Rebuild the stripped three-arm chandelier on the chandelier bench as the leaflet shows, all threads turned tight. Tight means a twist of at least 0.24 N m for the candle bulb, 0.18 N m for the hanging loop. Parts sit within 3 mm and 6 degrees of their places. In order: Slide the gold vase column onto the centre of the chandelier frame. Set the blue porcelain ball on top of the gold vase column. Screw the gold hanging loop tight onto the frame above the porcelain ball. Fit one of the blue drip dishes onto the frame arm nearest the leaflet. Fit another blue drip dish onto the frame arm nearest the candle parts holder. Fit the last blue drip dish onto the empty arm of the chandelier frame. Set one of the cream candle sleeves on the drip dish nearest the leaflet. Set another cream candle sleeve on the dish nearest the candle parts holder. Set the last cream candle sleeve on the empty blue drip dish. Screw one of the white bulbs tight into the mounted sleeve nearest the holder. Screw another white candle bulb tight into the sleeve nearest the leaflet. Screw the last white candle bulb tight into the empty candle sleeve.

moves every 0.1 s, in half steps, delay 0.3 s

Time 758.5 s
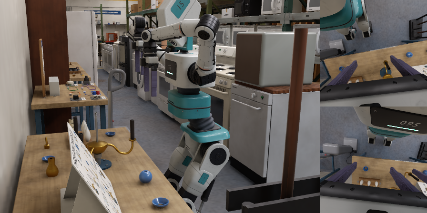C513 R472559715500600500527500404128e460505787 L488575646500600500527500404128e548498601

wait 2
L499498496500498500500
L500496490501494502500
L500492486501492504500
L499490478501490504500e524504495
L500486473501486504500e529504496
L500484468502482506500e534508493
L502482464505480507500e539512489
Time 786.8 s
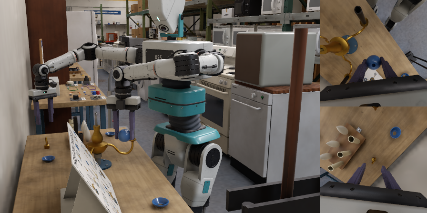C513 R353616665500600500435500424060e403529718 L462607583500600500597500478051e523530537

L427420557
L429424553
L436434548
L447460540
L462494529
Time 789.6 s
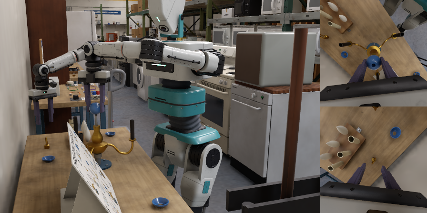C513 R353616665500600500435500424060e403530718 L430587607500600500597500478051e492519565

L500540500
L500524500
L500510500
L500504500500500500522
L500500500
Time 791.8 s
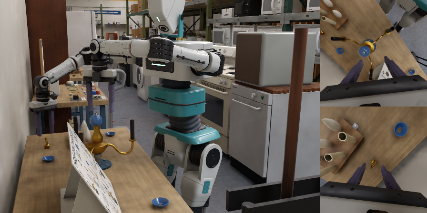C513 R354631665500600500436500424060e402535714 L440585595499600500598501480082e503519553

L578540406499496498500e594524453
L576538404499496498500e595524462
L575540405500496497500e597520470
L575540405500496497500
L575538405499496498500
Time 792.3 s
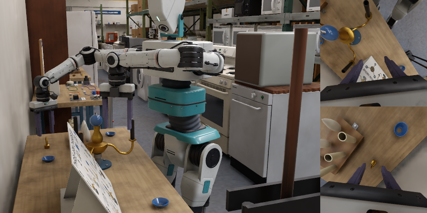C513 R354631665500600500435500424060e402535714 L461596569499600500599501483082e529524536

L575538405500496500500
L575540405500496500500
L575540405499496498500
L573540409497496500500
L562542424497496500500e550510508
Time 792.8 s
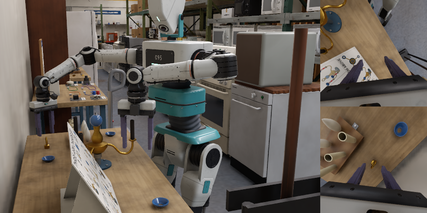C513 R354631665500600500435500424060e402535714 L482607542500600501599501487082e556531530

L546546440499496498500e528508505
L524540465e511508502
R498502501 L511532487e503506500
L500516497
L500506500
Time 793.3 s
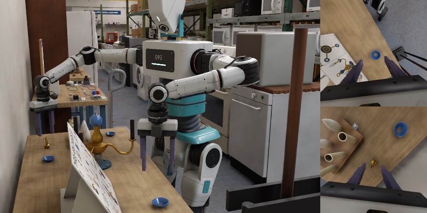C513 R354631665500600500435500424060e402535714 L499619520500600500600500490082e572535532

hold
hold
hold
R500524500
R500548500
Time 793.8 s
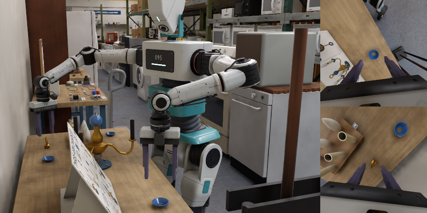C513 R353631665500600500435500424060e402535714 L501624518500600500600500491082e572536532

R500564500
R502566499
R502554499498502501500
R499536498
R500518500
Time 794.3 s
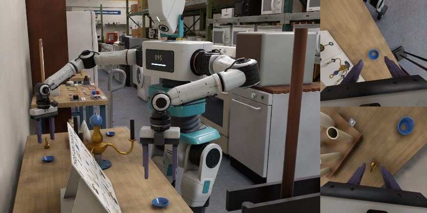C513 R354642665500600500436501424060e402539712 L501624518500600500600500491082e572536532

hold
hold
R498500501
hold
R500500500500500500460
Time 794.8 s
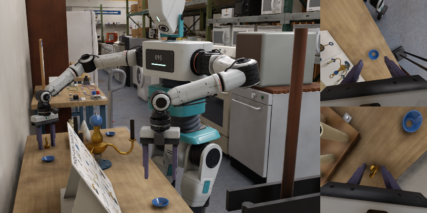C513 R354649665500600500435500424060e402544709 L501624518500600500600500491082e572536532

R500500500500500500460
R500500500500500500460
hold
R500500500500500500461
hold
hold
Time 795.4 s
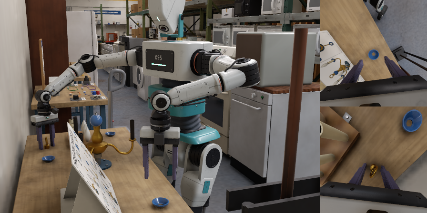C513 R353649665500600500435500424044e402544709 L501624518500600500600500491082e572536532

hold
R500496500
R500474500
R500446500
R500414500
R503390498
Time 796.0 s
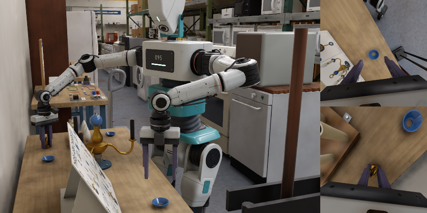C513 R353649665500600500435500424025e402544709 L501624518500600500600500491082e572536532

R513380491502498499500e505442524
R524384483502494499500
R546398468502492499500
R565414454500488497500
R580434440500486497500
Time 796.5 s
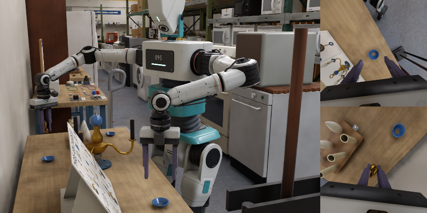C513 R355624664499600500435499424025e403532717 L501624518500600500600500491082e572536532

R589450432500484497500
R592458430500482500500e498470470
R595460430500482500500e499468464
R595460430499484498500e499472457 L500500500
R593460431500484497500e500474451
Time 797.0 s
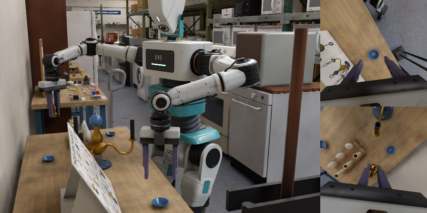C513 R373602651500600500445500417025e404523718 L501624518500600500600500491082e572536532

R593460431500484497500e501472443
R593462431499484498500e505472438
R593460431499482498500e508472435
R592460432499482498500e513472429
R588462435500484500500
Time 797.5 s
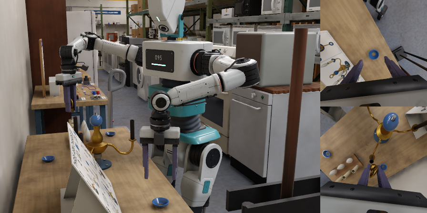C513 R399591631500600500459500409025e404514705 L501624518500600500600500491082e572536532

R584466438500486500500
R566482451499488498500
R546502465499492498500
R526518481499496498500
R510524493
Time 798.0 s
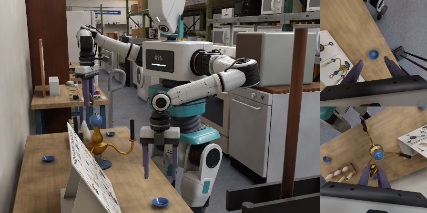C513 R424581613499600501473500404025e408506685 L501624518500600500600500491082e572536532

R503516498
hold
hold
hold
hold
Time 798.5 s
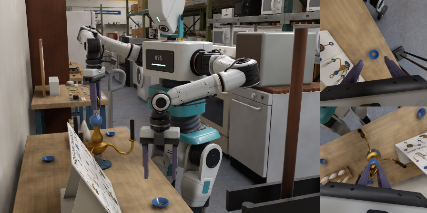C513 R431584608500600500477500403025e409508679 L501624518500600500600500491082e572536532

R498502501
R496504501
R498508501
R500510500
R500510500
R500510500
R500510500
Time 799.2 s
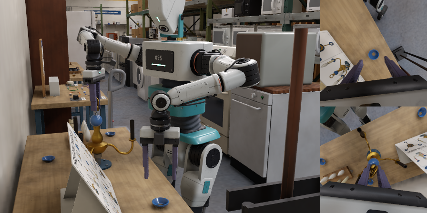C513 R430586608500600500477500403025e409508679 L501624518500600500600500491082e572536532

R500510500
R500510500
R500506500
R500502500
hold
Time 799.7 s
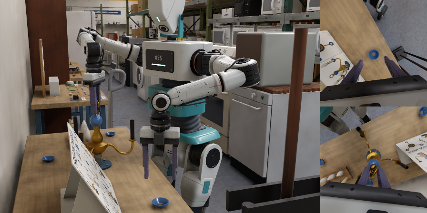C513 R430588608500600500477500403025e409510679 L501624518500600500600500491082e572536532

hold
R500500500500546500500e506484498
R500500500500594500500
R500500500500610500500
R500500500500612500500
R500500500500612500500e512476496
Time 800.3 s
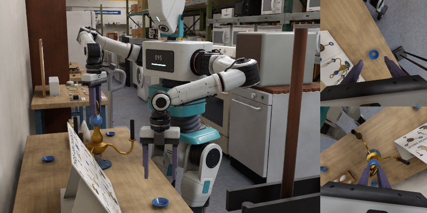C513 R430589608500600500454500411025e409509678 L501624518500600500600500491082e572536532

R500500500500612500500
R500500500500612500500
R500500500500612500500
R502500499500612500500e517472493
R502500499500612500500
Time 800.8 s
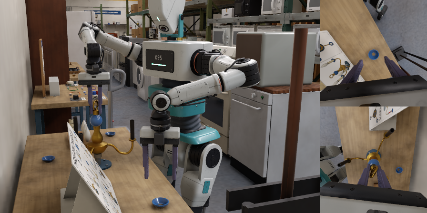C513 R430589608500600500400500498025e412503678 L501624518500600500600500491082e572536532

R500500497500612500500
R499500498500612500500
R499500498500612500500e523470491
R499500498500612500500
R499500498500612500500
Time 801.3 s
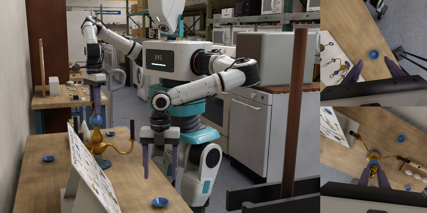C513 R430589608500600500451500587025e416496677 L501624518500600500600500491082e572536532

R499500498500612500500e513488494
R499500498500612500500
R499500498500604500500
R499500498500564500500
hold
